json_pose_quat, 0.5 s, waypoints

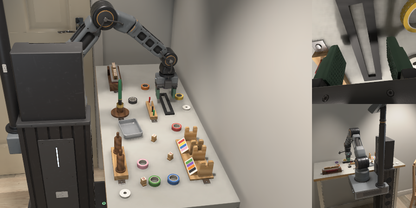R 112 -464 890, 0 0 -100, 3 -100 0, 62. Base. Camera -1325 -166 1729, 84 -15 -52, -15 -99 5
{"arm": {"position": [0.112, -0.464, 0.890], "rotation": [0.001, -1.000, -0.013, 0.000], "gripper": 0.062}, "base": [0.000, 0.000, 0.000]}

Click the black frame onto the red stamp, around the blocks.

{"arm": {"position": [0.112, -0.465, 0.863], "rotation": [0.001, -1.000, -0.018, 0.000], "gripper": 0.054}}
